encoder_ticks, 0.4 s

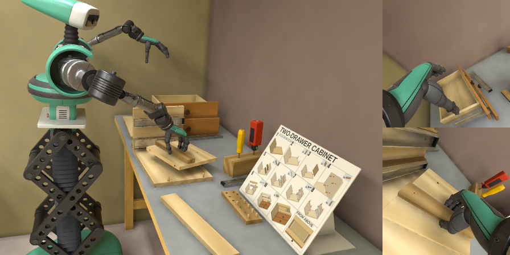R joints 100 75 -124 124 45 -36 50, 429 -226 85, 1 3 -100, 93 37 2, 33, tips 14 23 124, 20 71 126, 4 72 126, -12 72 122, -28 65 109. L joints 86 90 -55 125 83 -65 41, 453 298 414, 25 -18 -95, -97 0 -26, 96, tips 15 12 123, 21 -106 124, 4 -106 125, -13 -107 122, -28 -104 102. Torso joints 320. Base. Camera 44 -1639 646, 29 91 -30, 96 -29 5
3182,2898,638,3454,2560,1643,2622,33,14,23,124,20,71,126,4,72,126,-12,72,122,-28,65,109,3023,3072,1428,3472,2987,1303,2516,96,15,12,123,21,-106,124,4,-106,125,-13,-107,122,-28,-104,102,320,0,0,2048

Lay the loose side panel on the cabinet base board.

3182,2893,641,3452,2558,1643,2627,19,17,65,106,20,44,116,4,57,120,-12,65,120,-28,66,109,3020,3070,1425,3465,2986,1307,2511,96,15,12,123,21,-106,124,4,-106,125,-13,-107,122,-28,-104,102,320,-30,-15,2048
